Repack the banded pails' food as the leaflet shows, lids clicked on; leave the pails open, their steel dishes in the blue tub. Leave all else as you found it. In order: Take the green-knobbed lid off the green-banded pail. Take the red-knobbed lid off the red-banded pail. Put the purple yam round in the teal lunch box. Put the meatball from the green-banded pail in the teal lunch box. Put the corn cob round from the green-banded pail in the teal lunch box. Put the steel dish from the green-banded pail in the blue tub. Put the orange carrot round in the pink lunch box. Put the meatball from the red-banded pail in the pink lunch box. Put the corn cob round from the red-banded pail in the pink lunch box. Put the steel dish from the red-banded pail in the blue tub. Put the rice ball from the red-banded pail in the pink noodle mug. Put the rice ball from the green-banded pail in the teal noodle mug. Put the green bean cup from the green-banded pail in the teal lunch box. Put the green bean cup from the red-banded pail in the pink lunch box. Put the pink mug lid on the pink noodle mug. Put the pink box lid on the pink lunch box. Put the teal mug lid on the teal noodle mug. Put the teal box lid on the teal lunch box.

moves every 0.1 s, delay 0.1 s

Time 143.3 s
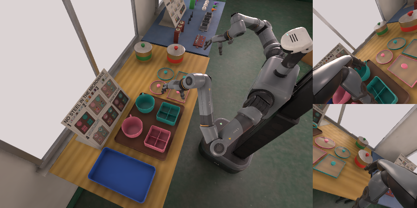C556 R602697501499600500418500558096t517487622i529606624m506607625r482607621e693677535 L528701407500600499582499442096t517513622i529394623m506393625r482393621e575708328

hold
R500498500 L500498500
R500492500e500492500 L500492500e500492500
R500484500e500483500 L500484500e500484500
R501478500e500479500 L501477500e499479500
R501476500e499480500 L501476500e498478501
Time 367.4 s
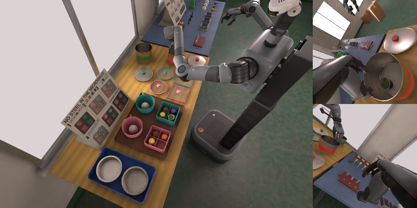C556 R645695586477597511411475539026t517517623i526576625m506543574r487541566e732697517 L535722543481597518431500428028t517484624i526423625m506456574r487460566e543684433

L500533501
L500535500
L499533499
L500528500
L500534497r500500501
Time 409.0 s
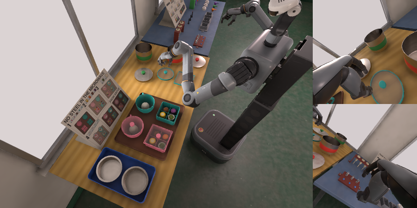C556 R645695587477597511411475539026t517517623i526576625m506543574r487541566e732697517 L518722492500600499593500465038t517480624i526426625m506426625r487460566e554709401

L502524505
L500516500
L500507500
L500503500
hold
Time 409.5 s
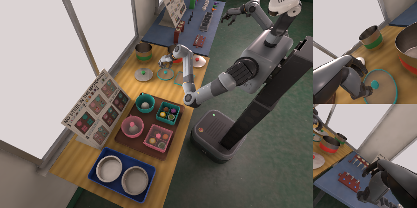C556 R645695586477597511411475539026t517517623i526576625m506543574r487541566e732697517 L519732497500600500593500464038t517480624i526426625m506426625r487460566e556711402

hold
hold
L501510500
L501521500e503502494
L501526500
L500524500
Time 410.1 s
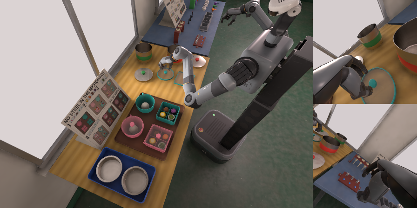C556 R645695587477597511411475539026t517517623i526576625m506543574r487541566e732697517 L520737497500600500593500464038t517480624i526426625m506426625r487460566e557712401

L500520500
L500514500
L500507499
hold
hold
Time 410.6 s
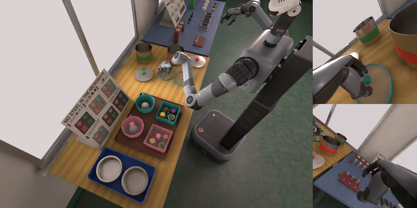C556 R645695587477597511411475539026t517517623i526576625m506543574r487541566e732697517 L520747497500600500593500464038t517480624i526426625m506426625r487460566e559713400

hold
Lt500497500i500502500m500503500
Lt500494500i500505500m500505500
Lm500505500
Lt500495500i500505500m500505500
Lt500495500i500505500m500505500
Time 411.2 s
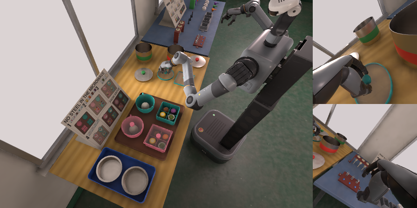C556 R645695587477597511411475539026t517517623i526576625m506543574r487541566e732697517 L520746497500600500593500464029t517476624i526430625m506431625r487460566e559713400

Li500505500m500505500
Lt500496500i500502500m500505500
Lt500501500i500499500m500505500
Lt500497499i500502499m500501499
Lt501489497i499507499m500504498r500500499
Lt502481495i499510498m500507497r500500497
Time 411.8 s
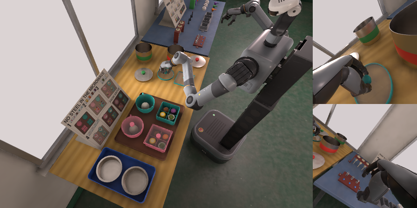C556 R645695587477597511411475539026t517517623i526576625m506543574r487541566e732697517 L520746497500600500593500464022t517473624i525433625m506437625r487460566e559713400

Lt502482495
Lt502482495m500507497r500500497
Li499510497m500508497r500500497
Lt502481494
Lr500500497
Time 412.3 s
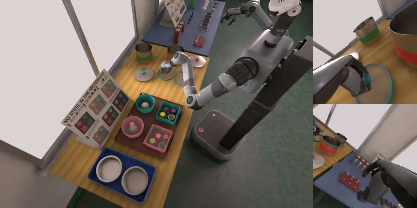C556 R645695586477597511411475539026t517517623i526576625m506543574r487541566e732697517 L520746497500600500593500464019t516471624i525434625m506438624r487460562e559713400

Lr500500497
L500498500t503480494i499511497
L500488500m500508496r500499498
L500475500t503479493m500509496
L500462500r500499499
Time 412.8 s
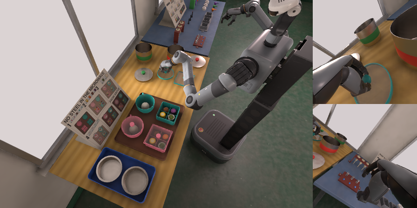C556 R645695587477597511411475539026t517517623i526576625m506543574r487541566e732697517 L520744497500600500593500464018t516471624i525434625m506438625r487460558e559713400

L499453498t503478493i499512496r500499499e487490506
L495450490t503477492i499513496r500499499
L490452481m500510496r500499499
L485461470r500499499
L480472461
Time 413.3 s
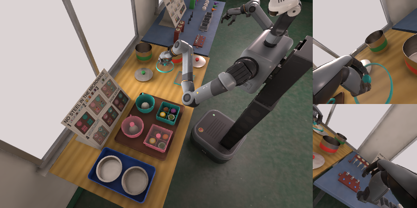C556 R645695587477597511411475539026t517517623i526576625m506543574r487541566e732697517 L517718491500600501593500464018t517471623i525434625m506438624r486458557e553708401

L477484456
L475493453
L474497452e507495460
L475498451
L475498451
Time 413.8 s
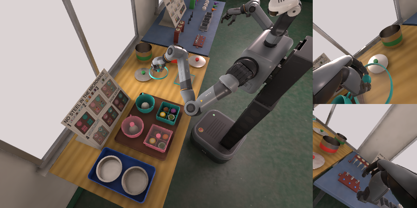C556 R645695587477597511411475539026t517517623i526576625m506543574r487541566e732697517 L504711466500600500593500464018t517470623i525434625m506438624r486457556e554705383

L475498452
L475499453
L475499452
L475498452
L475498452
